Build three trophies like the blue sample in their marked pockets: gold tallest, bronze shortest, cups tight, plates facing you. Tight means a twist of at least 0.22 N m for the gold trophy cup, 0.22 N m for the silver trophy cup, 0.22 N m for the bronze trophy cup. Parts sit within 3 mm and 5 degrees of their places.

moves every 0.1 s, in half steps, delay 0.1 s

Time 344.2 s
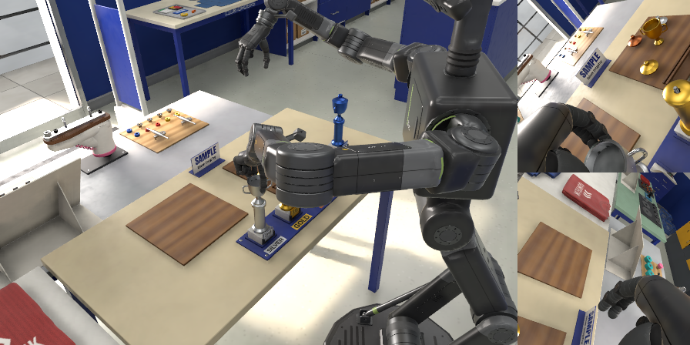C534 R489634599500600500419500441069t515505624i523589626m507588626r490540566l479539560e573624610 L489675496500600499537499407047t516485624i524423625m506423625r491459557l479460552e514601400

L502500496501570498500e493590497
L502500496500576500500e492602514
L502502496500580500500t500478496m500511498r500499499l500499499
L502502494498592499500
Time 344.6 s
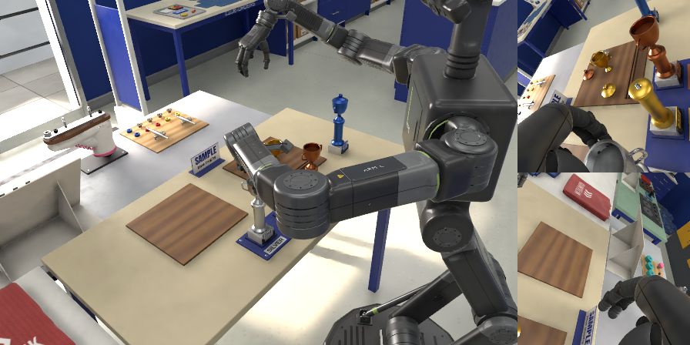C534 R489634599500600500419500441069t515505624i523589626m507588626r490540566l479539560e573625609 L489675496500600500488500401047t516485624i524423625m506423625r490458557l478459552e513616400

L502502496498608499500
L502502496498620499500
L502502496498622499500t501481497i499510499m500510498r500499500e488498630
L502500496498586499500t500492499i500504499m500504499
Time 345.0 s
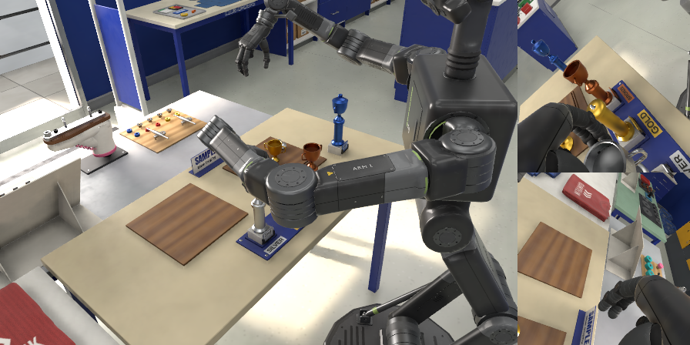C534 R489634599500600500419500441069t515505624i523589626m507588626r490540566l479539560e573624609 L489675496500600501422501438047t515485624i524423625m506423625r490458556l478458551e510624416

L502498496497538501500t500501500i500499500m500499500r500501500
L502494494499508502500t500501500i500499500r500501500
L502486494499498502500t500502500i500499500m500499500
L500478496500464500500t500502500i500498500m500498500
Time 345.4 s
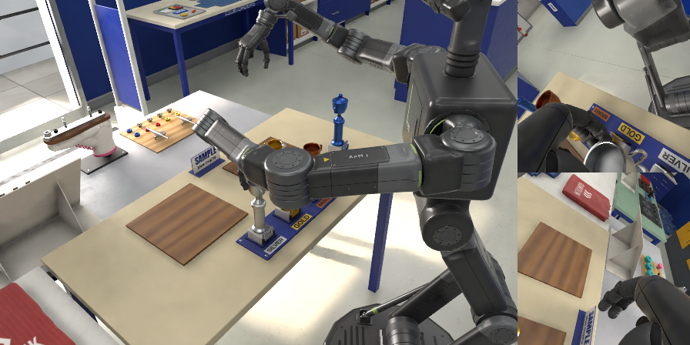C534 R489634599500600500419500441069t515505624i523589626m507588626r490540566l479539560e573624609 L489674496500600500408500461050t515487624i524422625m506421625r490458556l478458551e510623427

L501474498500422500500t500504500i500496500m500496500l500500501
L502478496500396500500t500506500i500492500m500492500r500502503l500501501e511492394
L502482496500390500500r500501506l501502505e516482396
L502488496502394501500m500496500r500501505l501502506e519474410
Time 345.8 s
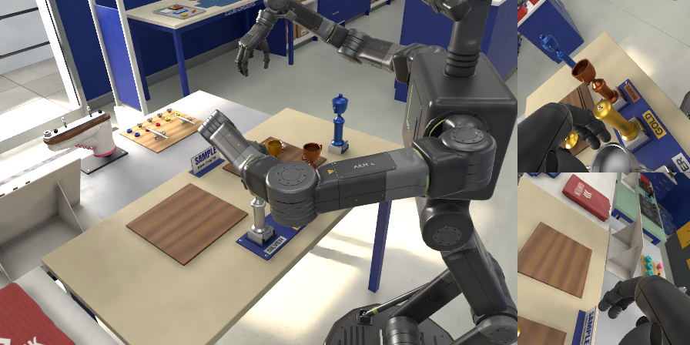C534 R489634599500600500419500441069t515505624i523589626m507588626r490540566l479539560e573624609 L489670496500600499442499419061t515491624i524415625m506415625r490459558l478458552e510622414

L503496499502402501500t500501500i500499500e516460431
L504496502502410501500m500501500r500500502
L504498500502420501500r500500502l500500502e512448468
L503494499504426502500r500500502
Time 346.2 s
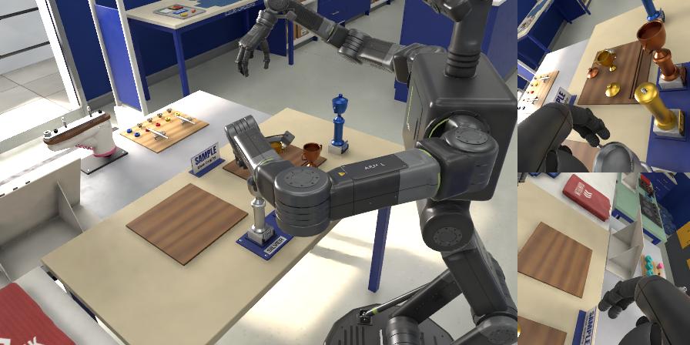C534 R489634599500600500419500441069t515505624i523589626m507588626r490540566l479539560e574624610 L489670496500600499506499400065t515493624i524413625m506413625r490460562l479460557e513614399

L502498496503430499500r500500502e505446498
L503500497501430498500r500500502l500501501
L503498499500430500500r500500502
L503498499500426500500
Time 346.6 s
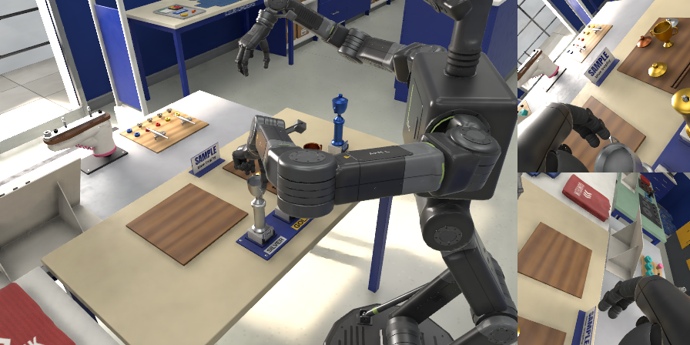C534 R489634599500600500419500441069t515505624i523589626m507588626r490540566l479539560e573624610 L489670495501600500553499415065t515493624i524413625m506413625r490460565l478461559e515604398

L501496498502414501500l501500500e488494543
L501498498502404501500
L500500500500398500500e482498584
L502504501500392500500
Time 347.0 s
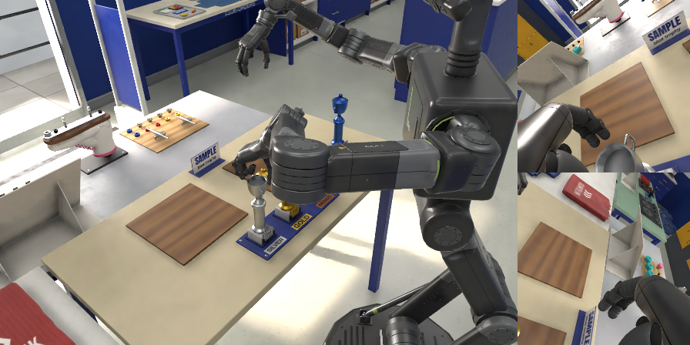C534 R489634599500600500419500441069t515505624i523589626m507588626r490540566l479539560e573624610 L489670495500600501592500462065t515493624i524413625m506413625r490460566l479461559e513603406

L503512499498388499500e486512605
L503522497498392499500t500498500i500503500m500502500e491524603
L503522497498426499500t500492500i500508500m500508500e496520570
L503518497t500488500i500513500m500512500e498518534
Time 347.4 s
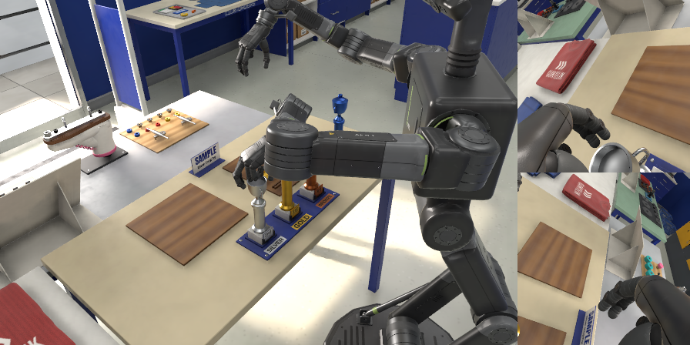C534 R489634599500600500419500441069t515505624i523589626m507588626r490540566l479539560e573624609 L489673496500600501594500535063t515492624i524415625m506415625r490460566l479461559e510605425

L502510494498494499500t500488500i500512500m500512500e500506511
Lt500501500i500503500m500500499e499506506
Lt500493499i499501500m500501499r500500499l500500499
Lt501484497i499504499m500505498r500500497l500500497
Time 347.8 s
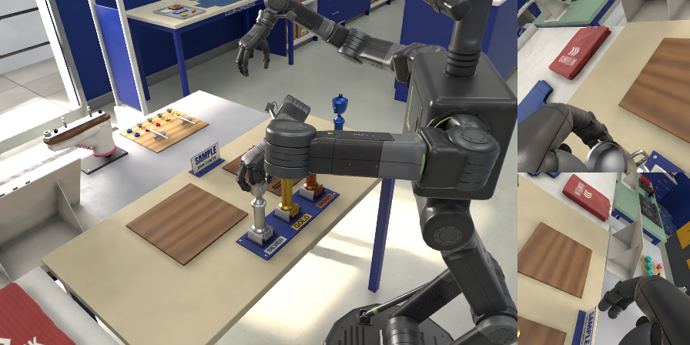C534 R489633599500600500419500441069t515505624i523589626m507588626r490540566l479539560e573624609 L489675496500600500591500541050t515488625i524423625m506422625r490460566l479461559e510607429

Lt501477496i499508499m500509498
Lt501480497m499510498r500500497l501500497
L502500496500504500500t501479496i498512498m499513497r500500497l501499498
L502500496500540500500l501499498
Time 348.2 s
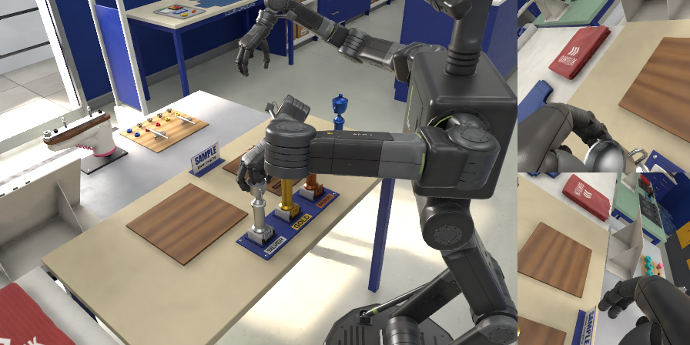C534 R489634599500600500419500441069t515505624i523589626m507588626r490540566l479539560e574624610 L489675496500600500591500541047t515484624i524422625m506422625r490460562l479461556e509607429

L502500496500586500500r500500497l500500498e503486427
L502500494500616500500t500478496l500500498
L502500494500622500500m501511498r500499497l500500498e515486393
L502500494502586501500
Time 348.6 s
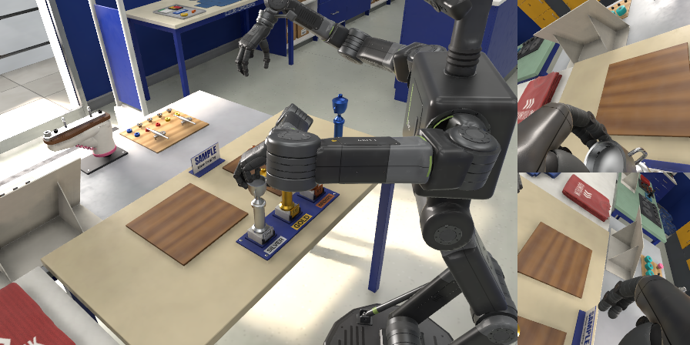C534 R489634599500600500419500441069t515505624i523589626m507588626r490540566l479539560e573624610 L489675496500600499598500481046t516485624i523423625m506423625r491460559l479460553e510605417

L502500496502540501500t499478496l500499498
Lm500511497r499499498
hold
L503500497
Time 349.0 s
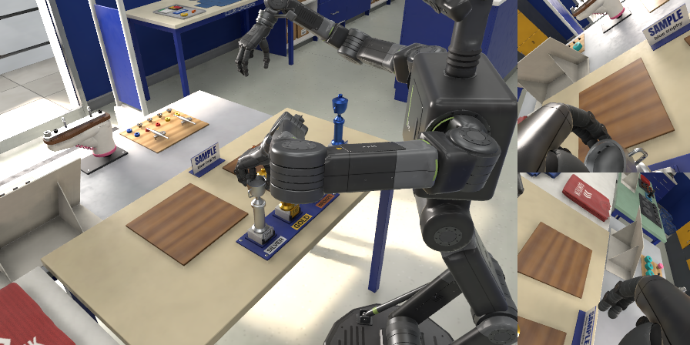C534 R489634599500600500419500441069t515505624i523589626m507588626r490540566l479539560e573624609 L489675496499600500589501455047t516485624i524423625m506423625r490459557l479459551e512604407

Lt499478496i499511498r500498499l500499499
L502500496501502498500t499476495i499512498m500512497l500499500
L502500496501524498500t501463489i499518496m500518494r500499500
L502500496500550500500t501459487i498520495m499520493
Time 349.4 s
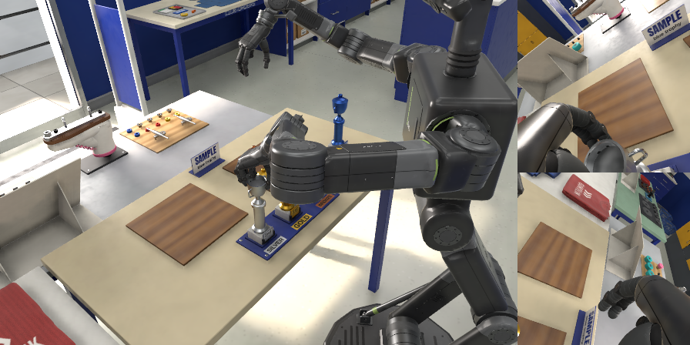C534 R489634599500600500419500441069t515505624i523589626m507588626r490540566l479539560e573624609 L489675496500600500588500453046t516485624i524423625m506423625r490457556l478458551e512604407

L502500496500566500500t502459486i498521495m499521493e510492465
L504500495500570500500
L502500494500570500500i498521495
L502500496500568500500
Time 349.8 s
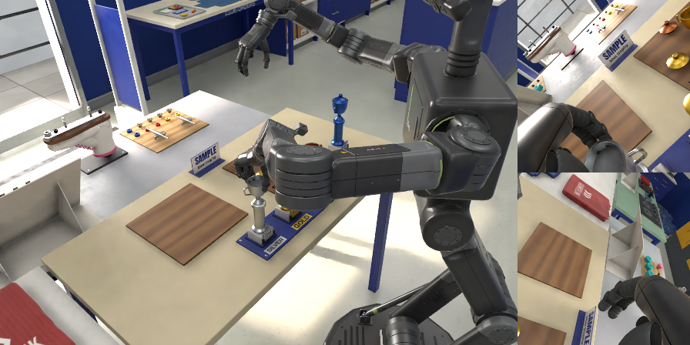C534 R489634599500600500419500441069t515505624i523589626m507588626r490540566l479539560e573624609 L489675496500600500559500419045t516484624i524424625m506423625r490457556l478458551e514603401

L500500496500566500500
L502500496500564500500
L502500496500566500500
L502500496501570498500
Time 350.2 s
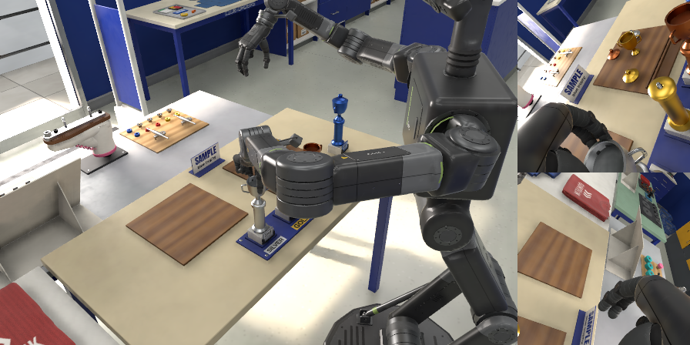C534 R489634599500600500419500441069t515505624i523589626m507588626r490540566l479539560e573624609 L489675496500600500517500401045t516484624i524424625m506423625r490457556l478458551e514605399

L502500496499572497500t500459486
L503502497498574499500
L503502497500572500500e488532549
L503502497500572500500
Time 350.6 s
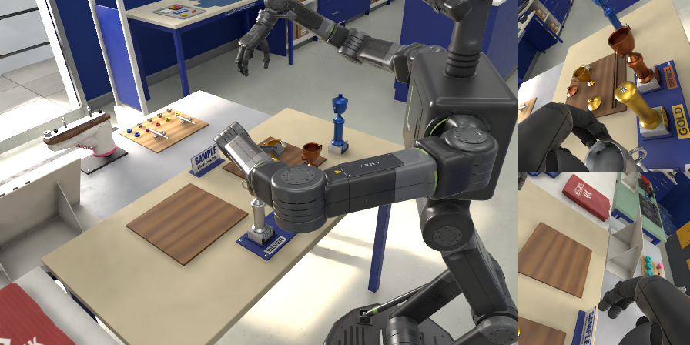C534 R489634599500600500419500441069t515505624i523589626m507588626r490540566l479539560e573624609 L489675496500600500468500405045t517484624i524424625m505424625r490457556l478458551e512616403

L502502496498574499500
L503502497497574501500t498460486m501521493
L503500497499566502500e491500568
L504500495500548500500
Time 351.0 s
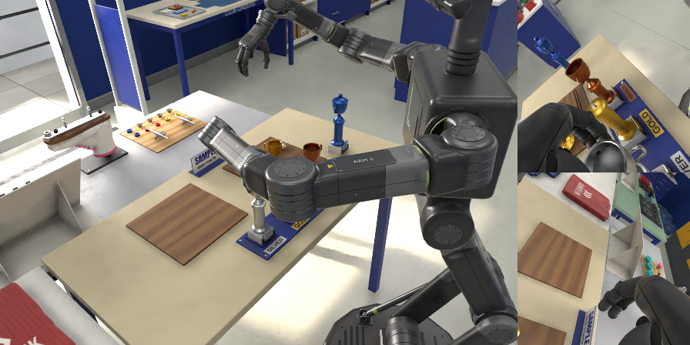C534 R489634599500600500419500441069t515505624i523589626m507588626r490540566l479539560e574623610 L489675496500600501427501432045t518484624i524424625m505424625r490457556l478458551e510620415

L502500494498534499500t495459486
L502500494497528501500
R502498496 L502498496500494500500
hold
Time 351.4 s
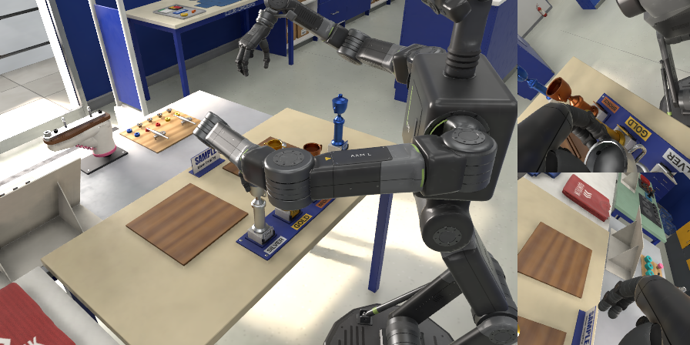C534 R489634599500600500419500441069t515505624i523589626m507588626r490540566l479539560e573624609 L489675496500600500415500448045t519484624i524423625m506424625r490457556l478458551e509620423

hold
hold
hold
L503496497t497472493i499514497m500514496
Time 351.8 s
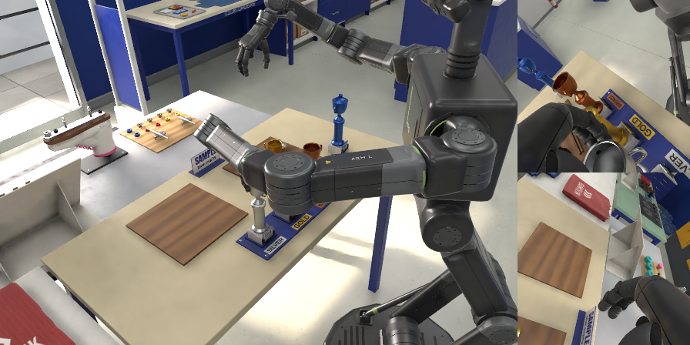C534 R489634599500600500419500441069t515505624i523589626m507588626r490540566l479539560e573624609 L489675496501600501419501441045t516484624i524424625m506424625r490457556l478458551e509620421

Lt499493499i500503499m500504499
Lt500501500i500499500m500499500
Lt500501500i500499500m500499500
Lt499501500i500498500m500498500
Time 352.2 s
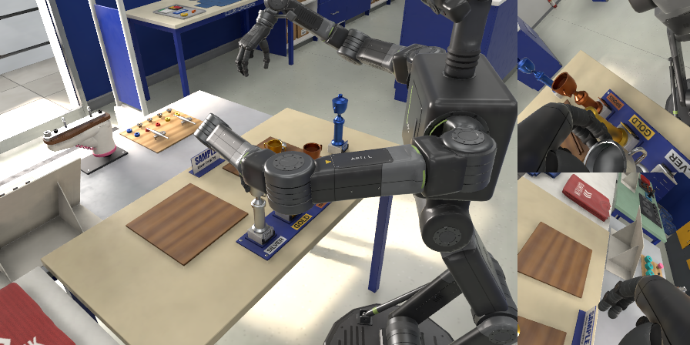C534 R489634599500600500419500441069t515505624i523589626m507588626r490540566l479539560e573624609 L489675496501600501419501441049t517486624i525422625m506422625r490457556l478458551e509620420

L501496498t500501500i500498500m500498500
Lt500507499i500493500m500494500r500501502l500501501
Lt499509500i499490501m501489500r500502504l500500503
R502498496 Lt499506500i499493500m501491500r500501503l500501504
Li499498500m500497500r500501506
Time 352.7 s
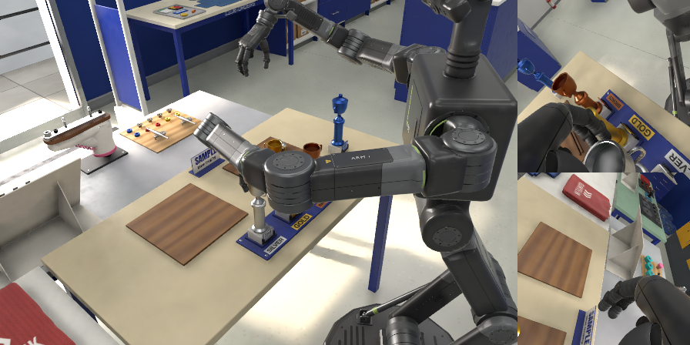C534 R489634599500600500419500441069t515505624i523589626m507588626r490540566l479539560e573624609 L489674496501600501419501442062t516492624i525415625m506415625r490458558l478459552e509620421

Lt500499500i500501500m500502500l501503504
Re510482507 Lm500503500r500501505l501502503
Re515468511 Lt500499500r500500502l501501503
Re519468510 Lr500500502
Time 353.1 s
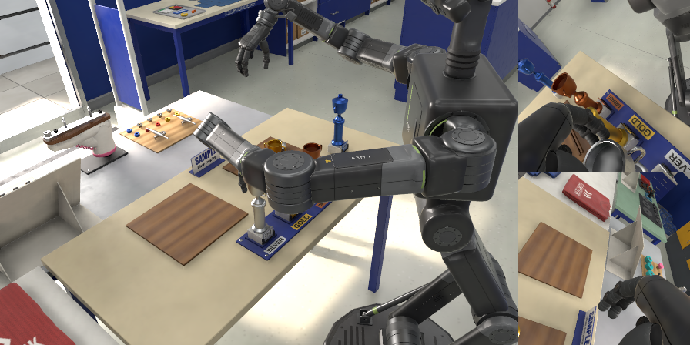C534 R489634599500600500419500441069t515505624i523589626m507588626r490540566l479539560e574623610 L489674496501600501419501442066t515493624i524413625m506413625r490460564l479461557e509620421

Re514470508 Ll500500502
Re514468508 Ll500500501
hold
Re511470505 Le502500501
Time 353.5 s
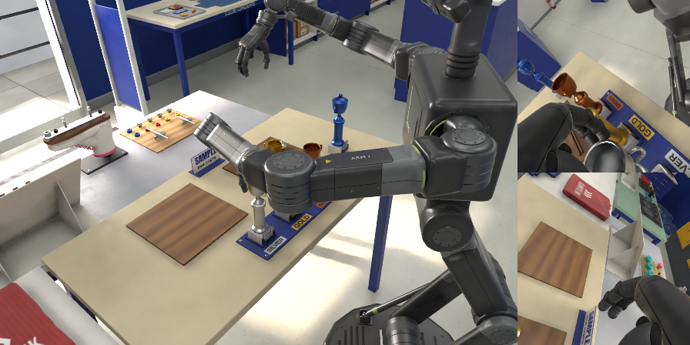C534 R489634599500600500419500441069t515505624i523589626m507588626r490540566l479539560e578616612 L489674496501600500419501442065t515493624i524413626m506413625r490460566l479461559e509620421

Re512466503
Re509464504 Le498496504
Re508474501 L503500497
hold
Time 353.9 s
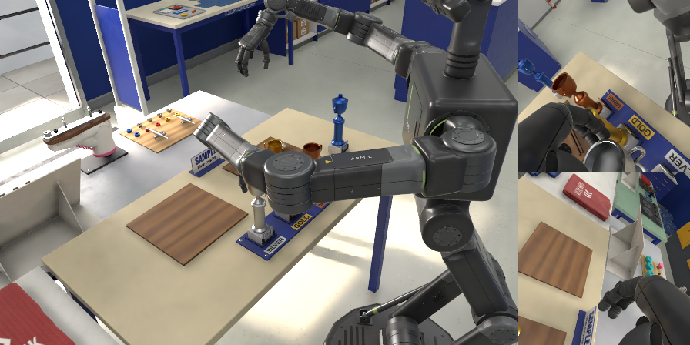C534 R489634599500600500419500441069t515505624i523589626m507588626r490540566l479539560e580610613 L489675496501600500419501442065t515493624i524413626m506413625r490460566l479461560e509620421

hold
hold
hold
R497520507t500502500i500499500m500498500 L502474496
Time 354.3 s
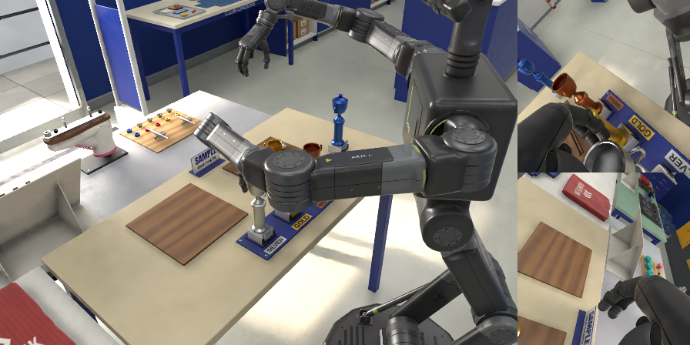C534 R489634599500600500419500441069t515505624i523589626m507588626r490540566l479539560e581608613 L489674496501600501419501442065t515493624i524413626m506413625r490460566l479461560e509619421

R492546518499500502500t500508500i500493500m500492500 L501450492
R486574533496500505500t500512500i500489500m500488500 L496428479502496501500
R482592542495500507500t500512500i500489500m500488500 L489424459500488500500
R482608542495500507500t500511500i500488500m500489500e490536498 L479434428500468500500e513464425
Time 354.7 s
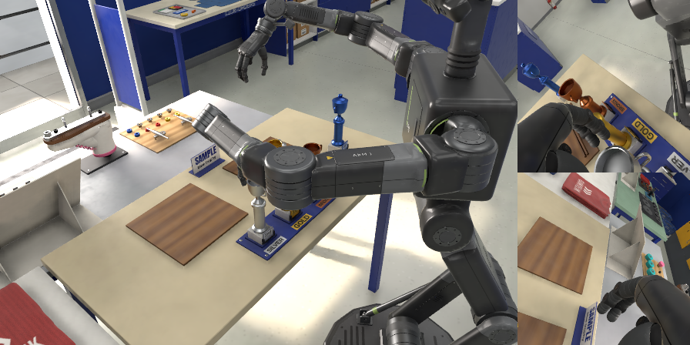C534 R487643603498600499419498441056t515511624i523582626m507581626r490540566l479539560e581612613 L489666494501600501419501441065t515493624i524413626m506413625r490460566l479461560e509616419

R482612536496500505500t500509500i500495500m500494500e487536494 L471454400500448500500e523472390
R487604525498500504500t500502500i500494500m500496500e485536494 L467476384500440500500e531484381
R494596515t500503500e486536492 L466488381500442500500e544494388
R499596508t500503499i500496499m500496499l500500499 L465494383500444500500e544500401
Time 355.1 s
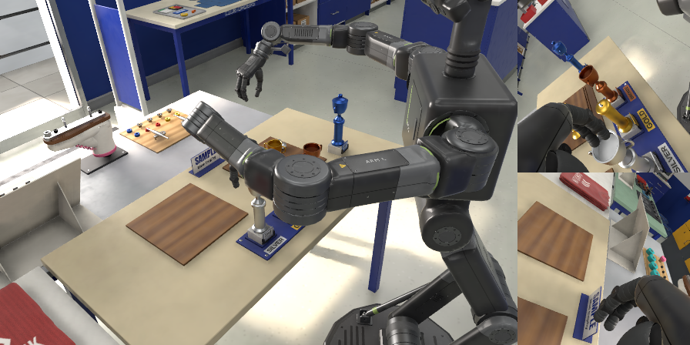C534 R483666611495600496419494441035t515522624i523572626m507571626r490540566l479539560e578619612 L483656476500600501441500419065t515493624i524413626m506413625r490460566l479461560e514610398

R500596504t500501500i500499500m500499500l500501500 L466494386500444500500e550498408
R501596503t500501500 L466494387500444500500e552494418
R500596500 L465494383500444500500
R501596498m500501500 L465494383500444500500
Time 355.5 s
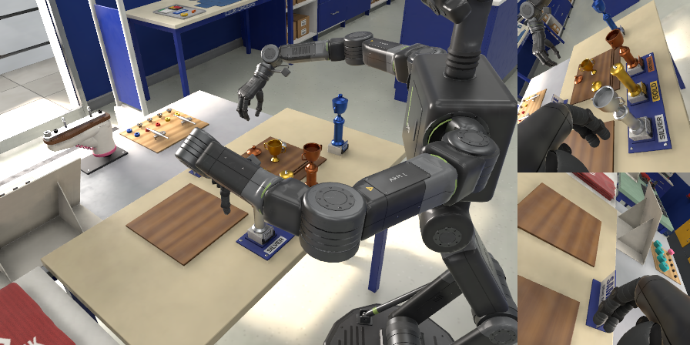C534 R483686612495600496419493441031t515524624i524570626m507569625r490540566l478539560e576627610 L475655453500600501478500402065t515493624i524413626m506413625r490460566l479461559e524609378

R502594496l500499500 L465496383500444500500
R503580497 L465494383500446500500e549496451
R501564498 L465494383498446499500
R500534500 L466494387497446501500
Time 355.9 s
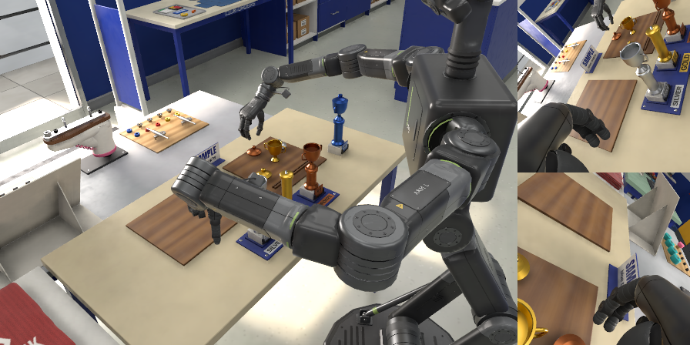C534 R483706612495600496419494441031t515524624i524570626m507570625r490540566l478539560e572636606 L467655428500600501518501402065t515493624i524413626m506413625r490460566l479461560e536610365

R503512499 L468494393497448501500
L475494411500458500500
L482496436500470500500
L491498466499484502500
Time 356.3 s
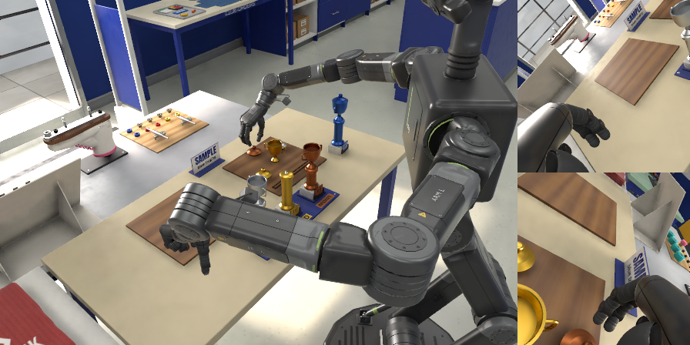C534 R483711612495600496419493441031t515524624i524570626m507570625r490540566l478539560e571639605 L460654407500600500552500414065t515493624i524413626m506413625r490460566l479461559e543610359

L498498490497494501500
hold
hold
hold
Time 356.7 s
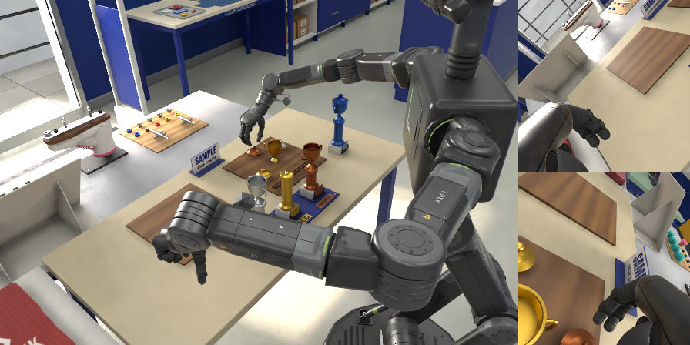C534 R483711612495600496419494441031t515524624i524570626m507570625r490540566l478539560e571639605 L459654402500600499558500419065t515493624i524413626m506413625r490460566l479461560e544610359

hold
R502496501
R501496503 L504498502
hold
hold
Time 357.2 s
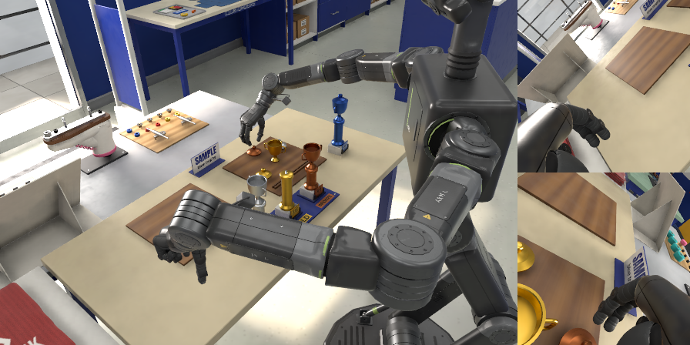C534 R483710612495600496419494441031t515524624i524570626m507570625r490540566l478539560e571639605 L459654403500600499558499419065t515493624i524413626m506413625r490460566l479461559e544610359

hold
R502514501t500505500i500495500m500495500
R502528501t500504499i500497499m500498499l501500499
R502532501t500501500i500497500m500498500l501500500
R502524501t500504500i500495500m500495500
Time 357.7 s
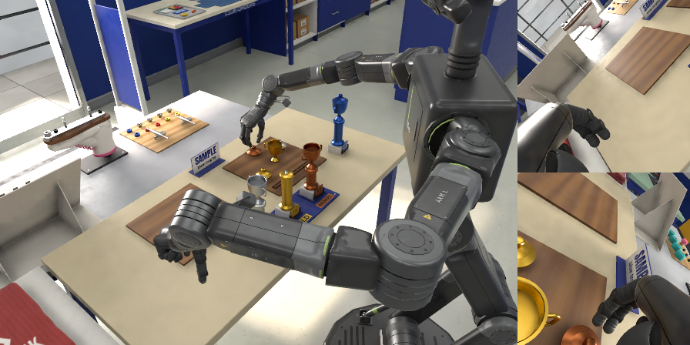C534 R483713613495600496419494441025t515527624i524566626m507567625r490540566l478539560e569641604 L459654403500600499558499418065t515493624i524413626m506413625r490460566l479461559e544610358

R502516501t500503500i500496500m500496500
R500508500t500504500i500494500m500495500
Rt500503500i500495500m500495500
Rt500503500i500495500m500495500
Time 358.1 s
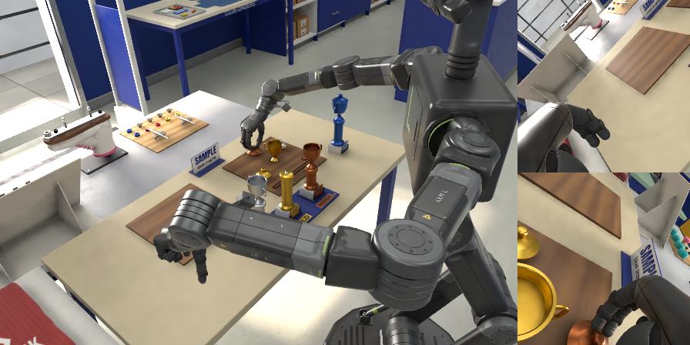C534 R483717613495600496419493441017t515530624i524562625m507563625r490540566l479539560e568643601 L459654403500600499558499418065t515493624i524413626m506413625r490460566l479461560e544610358

Rt500503500i500494500m500495500
Rt500499500i500498500m500495500
Ri500499499m500495500
Rt500501500i500498499m500499500
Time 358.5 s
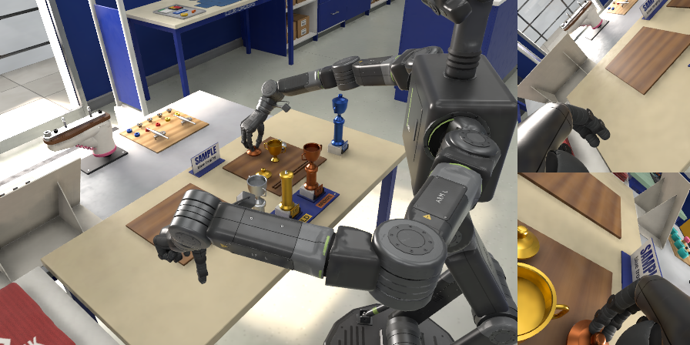C534 R482717613495600496419493441011t515532624i524557626m507557626r490540566l479539560e567643601 L459654403500600499558499418065t515493624i524413626m506413625r490460566l479461559e544610358

Rt501507499i499496499m500499499l500500499
Rt501511497i499494498m499498498r500500497l500500498
R503494499l501500497
R503472499i499494498m500497498r500500497
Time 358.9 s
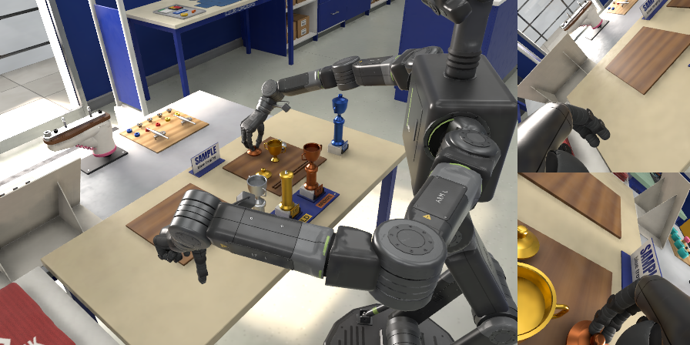C534 R482717613495600496419494441009t515532624i524556626m506556625r490540565l479539559e567643601 L459654403500600499558499419065t515493624i524413626m506413625r490460566l479461560e544610358

R503444499m500497499r500500497l501501497e520466524
R506416496e531448535
R513402486i498493498r500500497l500500498e541444537 Le499494502
R526396470498498499500t501509498r500500497l500500498e553444538
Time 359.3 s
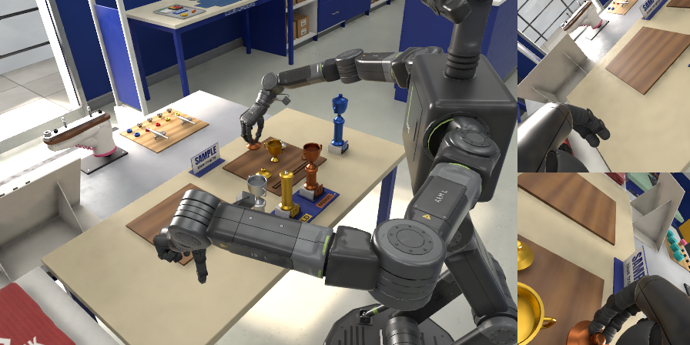C534 R483708612495600496419494441008t515533624i524556626m506555625r490540561l479539555e572637606 L459654403500600499558499418065t515493624i524413626m506413625r490460566l479461559e544610358

R538404451498494499500t501510498l500500498e561446535
R552422429500492500500t501512497i498492497m500496498r500501497l500501498
R564434412500490500500
R572444403498488499500l500501499
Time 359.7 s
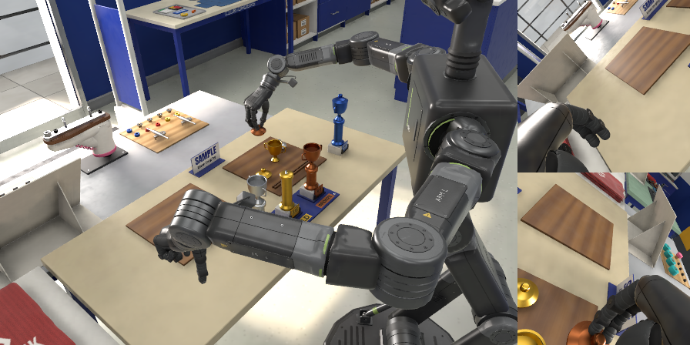C534 R490689603495600496421494439008t515533624i524556626m506555625r491540558l479540553e584626614 L459654403500600499558499418065t515493624i524413626m506413625r490460566l479461559e544610359

R574448399498488499500r499501499l500501499
R573452401499488497500
R574452399499488497500
R573452401498488499500r500502499l500501499
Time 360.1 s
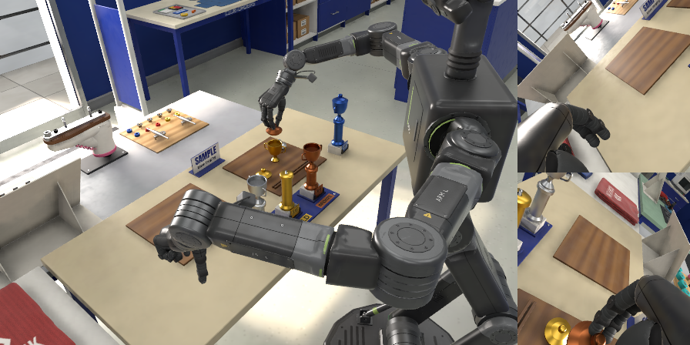C534 R504678583495600496426494433008t515533624i524556626m506555625r490542557l478541552e598621617 L459654403500600499558499419065t515493624i524413626m506413625r490460566l479461560e544610359

R574452399498488499500
R573452401498488499500
R571452400499488497500
R567466409501488498500
